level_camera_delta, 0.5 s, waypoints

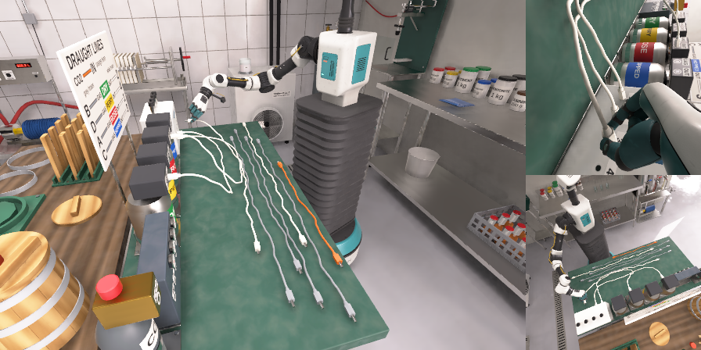R -375 533 1318, -67 72 -17, 25 0 -97, 4, tips 15 34 124, 16 60 125, 7 45 63, -10 42 56, -22 42 51. Base. Camera 1444, 0 56 83, 100 1 0

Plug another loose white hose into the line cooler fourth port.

R474520516501498496496t504532485i506469484m500500500r500499501l501499500 B500500500
